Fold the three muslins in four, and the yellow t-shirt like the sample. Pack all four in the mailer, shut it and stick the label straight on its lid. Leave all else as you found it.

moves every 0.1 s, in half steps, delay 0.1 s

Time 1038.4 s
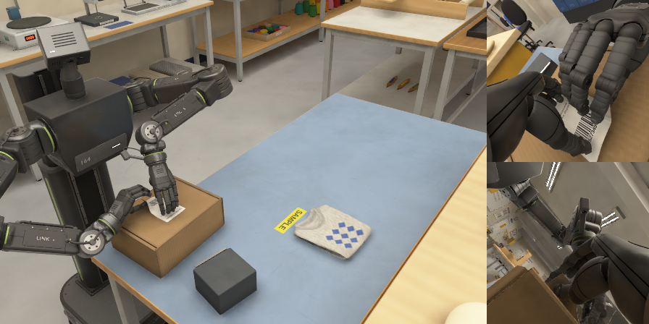C533 R421688495563540566510411544018t513522604i518553605m503553606r490553602l477555592e328658441 L432693494496600500459499591068t512501604i518420605m503420605r489420602l477419589e472634573

hold
Rt500503500 Lm501501500
hold
Rt500504500 L498504504t501499500
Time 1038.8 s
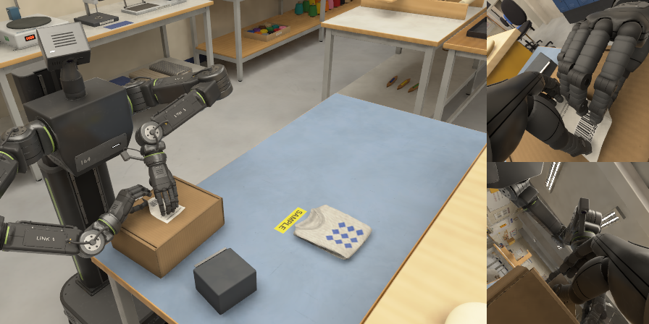C533 R421688495563540566510411544019t513522605i518553605m503553606r490553602l477555592e329658441 L432693494496600500459499591069t512502604i518420605m503420605r489420602l477419589e472634573

hold
hold
hold
L499504501
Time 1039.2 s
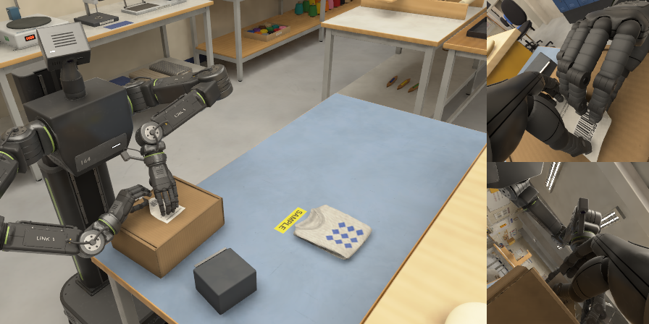C533 R421688495563540566510411544018t513523605i518553605m503553606r490553602l477555592e329658441 L432694494496600500459499591068t513501604i518420605m504420605r489420602l477419589e473634573

Lt500499501
Rt500501499 Lm500501501
hold
Rt500499500
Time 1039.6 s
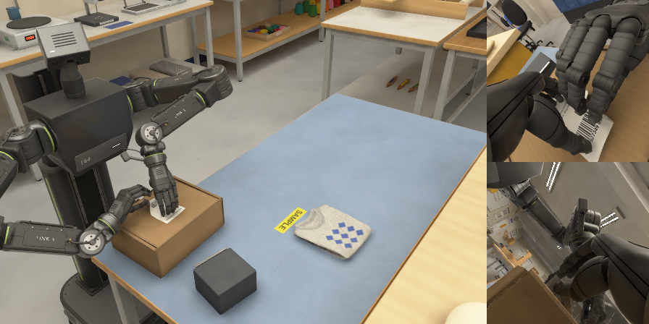C533 R421688495563540566510411544015t513525605i518553605m503553606r490553602l477555592e328658441 L432694494497600499459499591068t513501605i518420605m504421605r489420602l477419589e473634573

L500504503t500498500i499502500m500501500
Rt500501500 Lt500493500i499504500m500503500
Rt500501500 Lt500487501i500507501m500504500
Rt500502500 Lt500491500i500505500m500503500
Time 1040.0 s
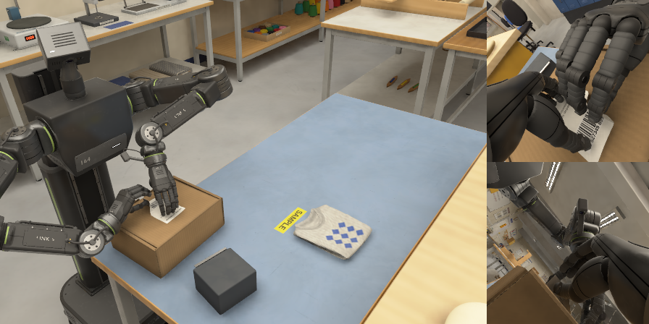C533 R421688495563540566510411544016t513524605i518553605m503553606r490553602l477555592e328658441 L432694494497600499459499591061t513496605i517423606m504421605r489420602l477419589e473635573

Lt500498500i500501500m500502501
L498502504t500504500i500498500m500500501
L498504504t500506500i500496500
Lt500510499i500495499m500498500
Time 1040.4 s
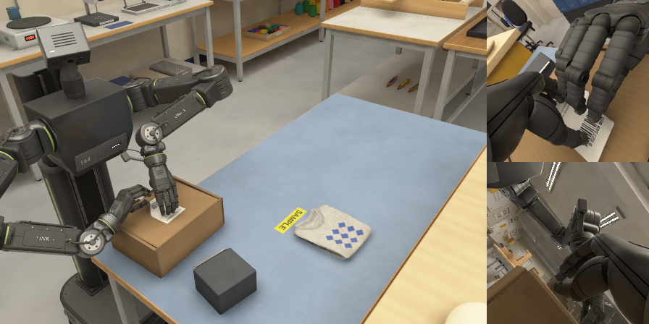C533 R421688495563540566510411544014t513526605i518553605m503553606r490553602l477555592e328658441 L432694494497600499459499591056t513492606i518425606m504422605r489420602l477419589e473635573

hold
Lt500505499
R500500500 Li500499500m500498501
R499500499
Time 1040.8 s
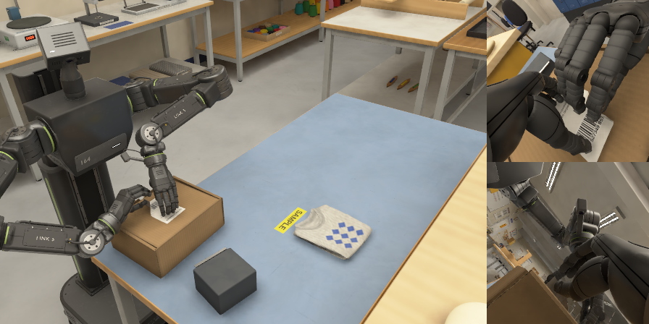C533 R421688495563540566510411544014t513526605i518553605m503553606r490553602l477555592e329658441 L432694494497600499459500591067t513500605i518421605m504421604r489420602l477419589e473635573

R496500496
R493498496 L499506501m499497501
R495498494
R495498494 L500504503
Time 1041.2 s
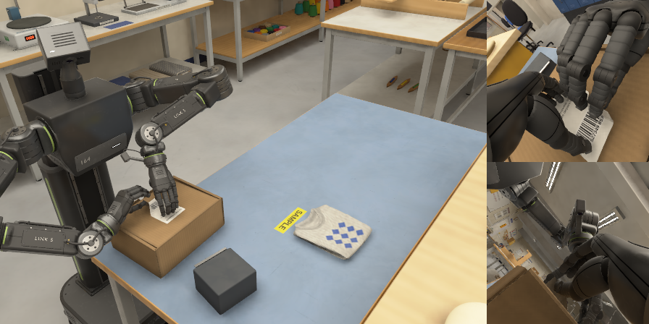C533 R420688494563540566510411544014t513526605i518553605m503553606r490553602l477555592e328658441 L432694494497600499459500591067t513501604i518420605m503421605r489420602l477419589e473635573

R493500493
R493500493 Lm500497501
R493498493
R495498494 Lm500496501
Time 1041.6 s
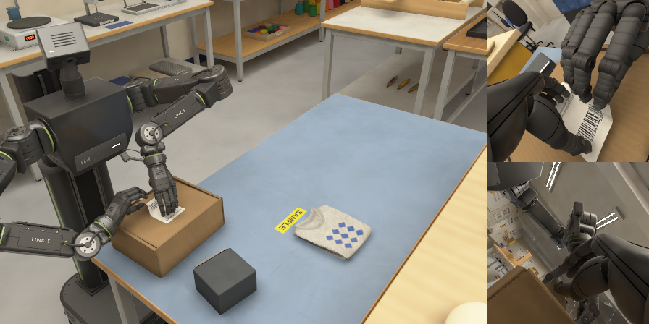C533 R419688493564540566510411544014t513526605i518553605m503553606r490553602l477555592e326658441 L432694494497600499459500591067t513501604i518420605m503421605r489420602l477419589e473635573

R495498494
R495500494
R496500496 Lm500496501
R497500497
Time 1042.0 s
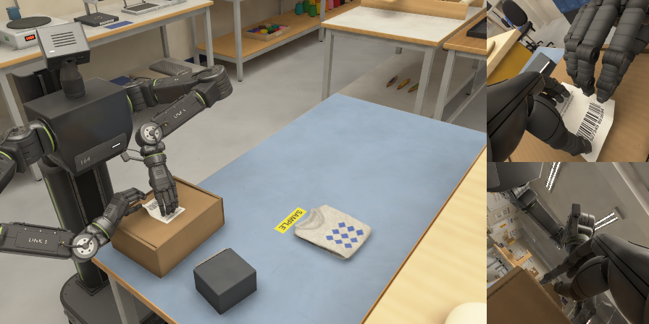C533 R418688491564540566510411544014t513526605i518553605m503553606r490553602l477555592e325658441 L432694494497600499459500591067t513501604i518420605m503421605r489420602l477419589e473635573

hold
R499498501
Lm500495501
hold
hold
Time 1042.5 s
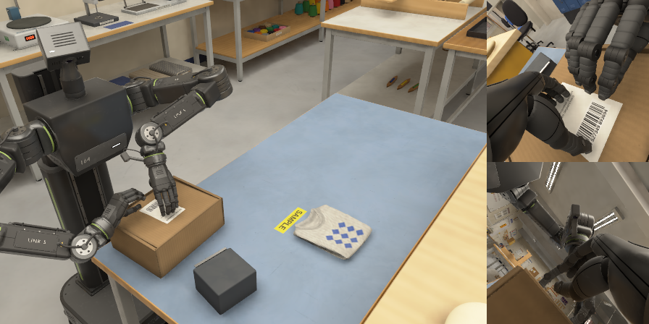C533 R417688491563540566510411544014t513526605i518553605m503553606r490553602l477555592e325658441 L432694494497600499459500591067t513501604i518420605m503421605r489420602l477419589e473635573

L500506500
hold
R501500501
Lm500494501
L500504503
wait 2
R496496496 L500506500500500500500m500494500
R491490487e490490501 L500508500497500500500
R484482480e484482501 L500508503496500498500
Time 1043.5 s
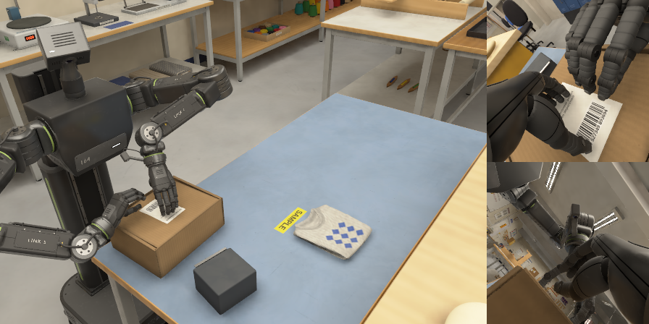C533 R417688491563540566510411544014t513526605i518553605m503553606r490553602l477555592e325658441 L432694494497600499459500591068t513501604i518420605m503421606r489420602l477419589e473635573

R481476477e476482503 L500508503496500498500
R477470472 L500506503497500500500m500494500
R474466469
R473464468 L500506503499502501500
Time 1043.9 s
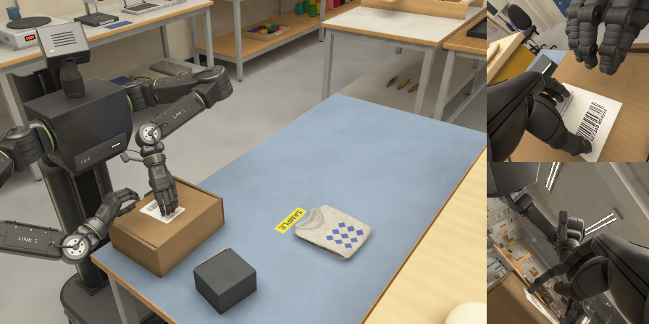C533 R414685487564540566510411544014t513526605i518553605m503553606r490553602l477555592e320655442 L432695494499600495459504591068t513501604i518420605m503420605r489420602l477419589e473635573

R474462469 Lm500496500
R477460470 L501504501501504501500
R477460470 L501504501501504501500m500498500
R477462472 L503504503501506501500m500498501
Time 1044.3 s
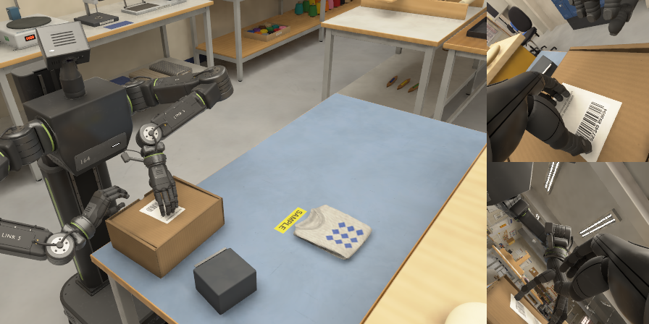C533 R410679481564540566510411544014t513526605i518553605m503553606r490553602l477555592e313653443 L432695494499600494460505591069t513501604i518420605m503418605r489420602l477419589e473636574

R480466475 Lm500498501
R484472480 L501504501500504500500m500499501
R489478485
R493486493 Lm500499501
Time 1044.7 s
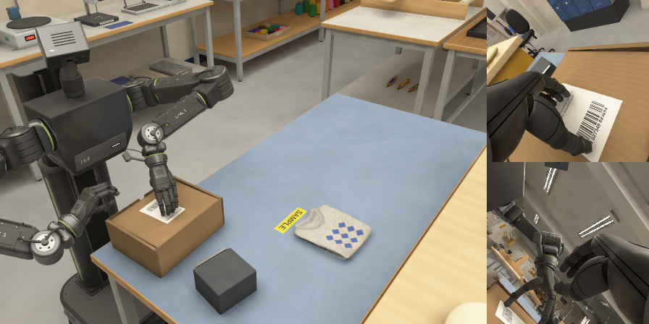C533 R405671475564540566510411544014t513526605i518553605m503553606r490553602l477555592e309651445 L432695494498600494463505593069t513501604i518420605m503418605r489420602l477419589e474636575

L500504503m500499501
hold
Lm501500500
hold
Lt499497500i500504500m501502500r500502500l500502501
L500500503t499491500i500509500m500508500r500508500l500507502
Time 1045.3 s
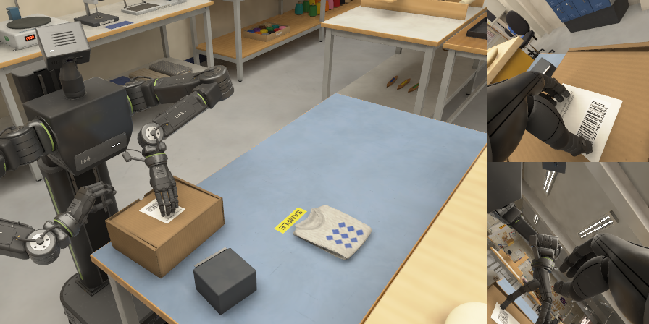C533 R404670474564540566510411544014t513526605i518553605m503553606r490553602l477555592e307651445 L432695494499600494463505593069t513501604i518420605m503419605r489420602l477419589e474636575

L500496503503500500500t499488500i500511500m500512500r500511500l500511502
L500492503503498500500t500494500i500506500m500512500r500505500l500508501
L500490503501494501500t500496500i500504500m500505500r500505500
L498490504500486500500i500501500m500499500
